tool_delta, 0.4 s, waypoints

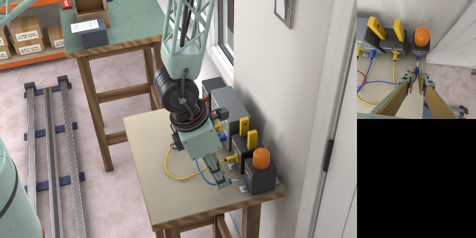R 49 891 798, 28 96 6, 23 0 -97, 13. Camera 1758, -5 65 76, 100 7 0

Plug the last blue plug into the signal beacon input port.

R505504511501500496487
